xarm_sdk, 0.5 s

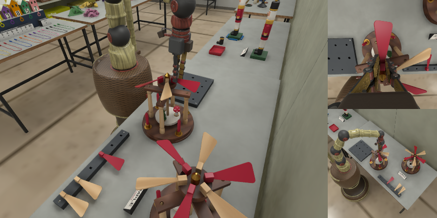R 513 -215 291, -6 -1 -100, 1 -100 1, 15. Base. Camera 814 -846 726, -38 65 -66, 87 48 -3
arm.set_servo_cartesian([512.9, -214.9, 290.6, 179.4, 3.4, 0.4])
arm.set_gripper_position(95)
base.move(0.0, 0.0, 0.0)

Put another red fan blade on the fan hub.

arm.set_servo_cartesian([512.2, -215.1, 290.9, 179.4, 3.4, 0.4])
arm.set_gripper_position(192)
base.move(0.1, -0.1, 0.0)
